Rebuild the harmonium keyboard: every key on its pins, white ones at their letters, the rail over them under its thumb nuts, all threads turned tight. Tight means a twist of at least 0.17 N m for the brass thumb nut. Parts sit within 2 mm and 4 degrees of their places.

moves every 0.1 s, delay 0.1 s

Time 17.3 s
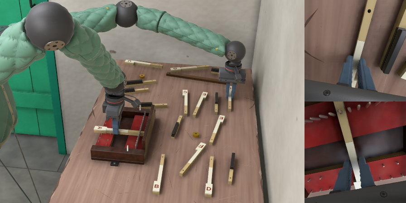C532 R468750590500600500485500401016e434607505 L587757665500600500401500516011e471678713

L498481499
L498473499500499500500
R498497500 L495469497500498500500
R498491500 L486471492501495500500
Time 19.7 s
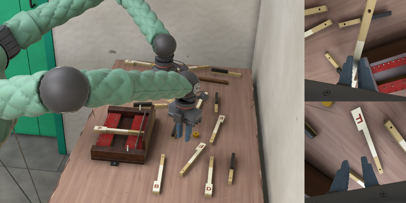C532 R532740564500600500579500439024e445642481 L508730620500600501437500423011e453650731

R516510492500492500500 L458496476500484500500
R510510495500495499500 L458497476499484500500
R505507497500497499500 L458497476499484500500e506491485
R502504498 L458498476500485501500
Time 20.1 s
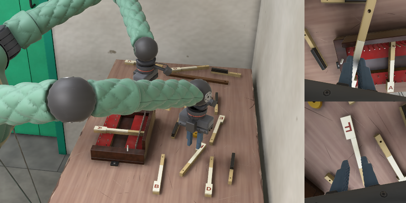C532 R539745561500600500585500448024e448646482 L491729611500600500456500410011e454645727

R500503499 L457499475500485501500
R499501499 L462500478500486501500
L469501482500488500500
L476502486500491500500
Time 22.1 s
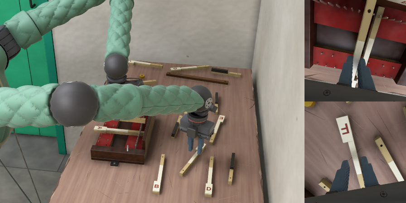C532 R539751560500600499586500448024e449650483 L469740598499600500484500401011e460644716

R499513499 L499508499
R499509499 L499506499
R499505499 L498506499
R499502499 L498506499
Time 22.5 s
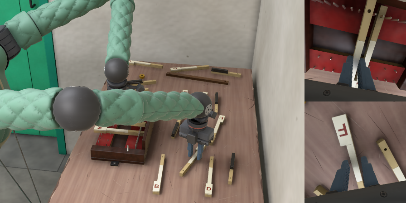C532 R539756560500600500586500448024e450653483 L469744597499600500484500401011e462646716

R499500500500500500483 L499506499e505506495
L499506499e504504495
L499506499500499499500
R498499499 L499505499
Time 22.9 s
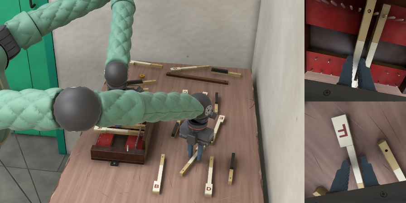C532 R539757560500600499586500448011e450653483 L469747597499600500485500401011e462646715

L499504499
L499503499
L499502499
hold
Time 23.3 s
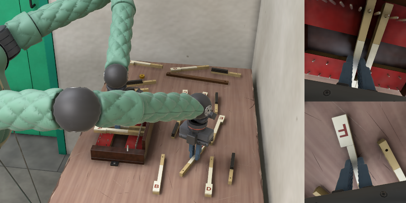C532 R539757560500600499586500448011e450653483 L469749597500600500485500401011e463647714

hold
hold
L499499499500500499510
L499499499500500499505
L498499500500500500500
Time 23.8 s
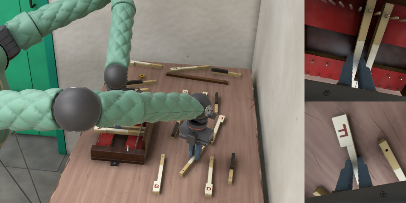C532 R539757560500600499586500448011e450653483 L470749597501600500485500401011e463647714

hold
R499494499e503503505 L499494499
R499485499e502500504 L499487499
R498475500501499499500e500495502 L501480502500500500507
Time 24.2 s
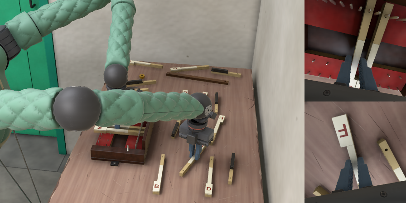C532 R539755560500600499586500448011e450651483 L470747597500600500485500401016e462646715

R494470502501497500500 L506475507
R490469505500493500500 L513475514
R487472507500490500500 L519479521500501500500
R483476510500487500500 L527484529
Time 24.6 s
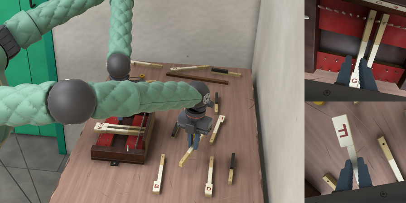C532 R536743562500600500590500456011e447645481 L475738603500600500484500401016e457644722

R479480512500484500500 L533488536500502500500e485508527
R476482514500481500500 L538492541
R475484514500480500500 L539494542501502500500
R475486514500481501500e500498502 L538496541
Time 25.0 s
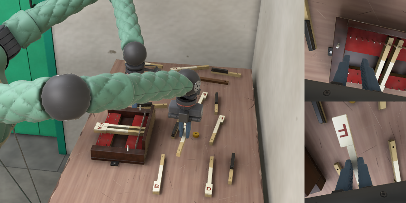C532 R527736568501600500598499480011e444642479 L490735619500600499482499402023e450648735

R475488513500481501500 L539497542500502499500
R475489514500481500500 L539498542500502499500e490512517
R475490514500481500500 L538499541e493510512
R475490514500480500500 L539499541501501500500e495510510
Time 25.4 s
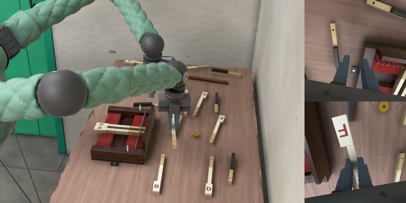C532 R517732574500600500600500507011e442639478 L506734636500600499480499402023e444652744

R475492514501481500500 L539500542501502500500e497512509
R475493515501481500500 L540501543e499512506
R475494515500481500500 L539502542500502499500e500511504
R475495514500480501500 L539502542e502512502
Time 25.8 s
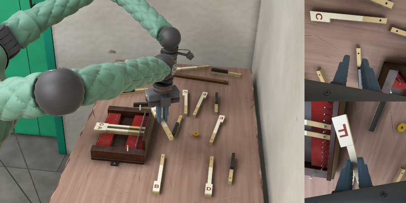C532 R508730580500600500594500534011e442637478 L522736654499600500477499403023e441656748

R474494514500480501500 L539501542500502499500e504511500
R475495513500481500500 L538501541e507508496
R475497514500481500500 L539502541501502499500
R475497515500481500500 L539502542
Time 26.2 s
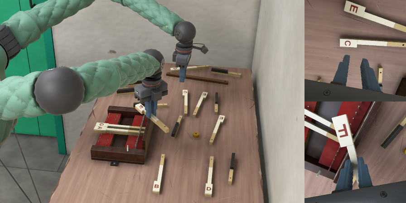C532 R498728586500600500581500558011e442637478 L539737671500600499475499403023e441659750

R475497515500480500500 L539503542501502500500
R475498514500481500500 L538502542
R475498514501481500500e506505507 L539502541500502499500e517510485
R475499513501481501500 L539501541e519509483
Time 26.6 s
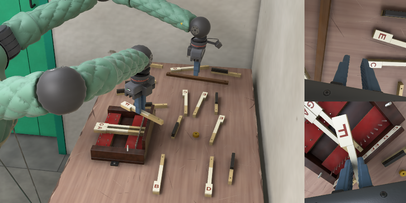C532 R488728593500600500562500579011e443638479 L555739689499600499473499404023e444662748

R475498513500481500500 L538502541501502499500e522512480
R474500514500480500500 L539502542e524514477
R475500515500480500500 L539502541500502499500e528515473
R477502513500482501500 L536502538
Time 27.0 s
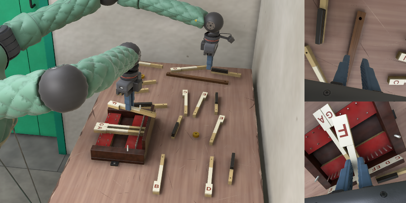C532 R478728599500600500537500593011e444638482 L572740707499600499470499405023e450666741

R480502511500485500500 L531502533501501499500
R483503509500488500500 L525501526501501499500
R487505507500491500500 L518501519
R490508504501493500500 L512501513
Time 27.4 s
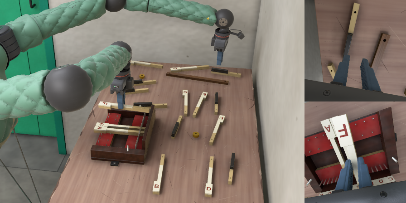C532 R472730603499600500520501598011e446640484 L583742719500600499469499405023e457670734

R493511502501496500500 L507502507501501500500
R496512500500498500500 L503501502
R498512500 L500501500
R499510500
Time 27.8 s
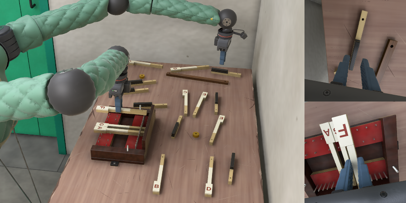C532 R470736604499600500516500599011e447643485 L586744721500600500468500405023e459671732

R499506500e505507505
R499502499e504505504
R499500499e503504502
hold
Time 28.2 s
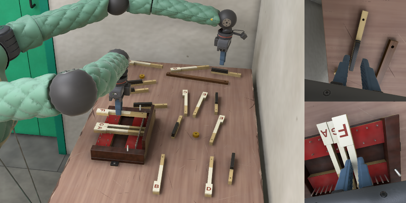C532 R470738604500600500516500599011e448643486 L586744721500600500468500405023e459671732

hold
hold
R499501499 L499502499
R499503499 L498507499
R499507499 L498512499
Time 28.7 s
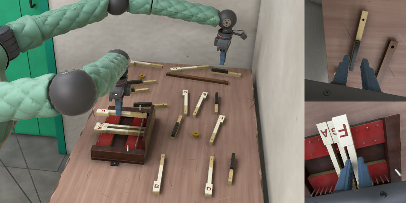C532 R470738604500600500516500599011e448643486 L586745721500600500468500405023e459672732

R499509499 L499513499
R498509499 L499513499
R499507499 L498511499
R499506499 L498508500500499499500
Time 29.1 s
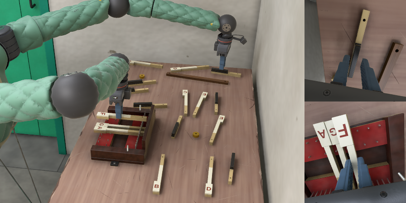C532 R470742604499600500516500599011e449646486 L586751721500600500468500405023e460675732

R499506500 L498504500
R499506500 L498501499500500500500
R499506499 L498500499500500500477
R499506498 L499499499500500500500
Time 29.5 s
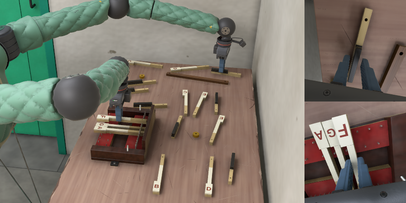C532 R470745604499600500516500599011e450648487 L586754721500600500469500405023e460676732

R499506499
R499506499
R499505499500499499500 L498497499
R499503499
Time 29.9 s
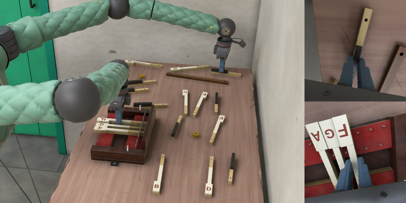C532 R470748604500600500516500599011e451649487 L586754721500600500469500405010e460676732

R499502499
hold
hold
R499499499
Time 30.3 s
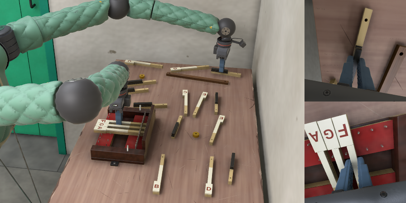C532 R470749604500600500515500599011e451650487 L586754721500600500469500405010e460676732

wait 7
R499499499500500500510 L499496499
R499499499500500500505 L499489499
L498480498
L493472494
L488469489
